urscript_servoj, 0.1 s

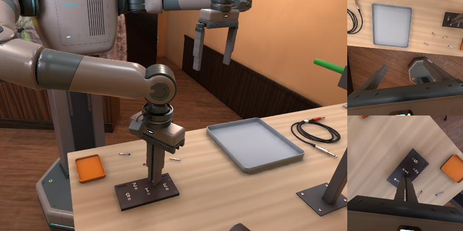R joints 82 15 -92 73 -96 84 -50, 698 -54 34, 0 0 -100, -95 -31 0, 5. L joints 96 51 -79 114 99 -102 65, 538 271 245, 0 0 -100, 0 -100 0, 128. Torso joints 682. Camera 1105 -337 499, -68 55 -49, 60 80 7
servoj([1.4328, 0.2658, -1.6104, 1.2714, -1.6818, 1.4593, -0.8759]) # right
rq_move(245) # right
servoj([1.6683, 0.8928, -1.3849, 1.9955, 1.7355, -1.7807, 1.1289]) # left
rq_move(0) # left
set_torso([0.682])

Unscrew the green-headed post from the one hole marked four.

servoj([1.4458, 0.2660, -1.6267, 1.2751, -1.6680, 1.4509, -1.4650]) # right
rq_move(255) # right
servoj([1.6680, 0.8938, -1.3848, 1.9974, 1.7354, -1.7802, 1.1298]) # left
